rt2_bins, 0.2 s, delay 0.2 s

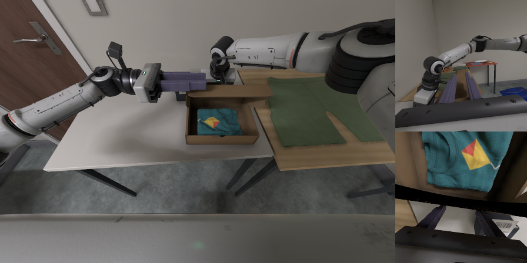R 663 -77 62, 34 0 -94, -1 100 0, 92. L 471 -11 272, 2 -100 0, -100 -2 6, 28. Base. Head 0 54. Camera 143 0 488, 58 0 -81, 0 -100 0

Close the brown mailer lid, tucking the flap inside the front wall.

0 128 128 128 128 128 128 72 130 113 127 128 123 129 200 128 128 128 128 128
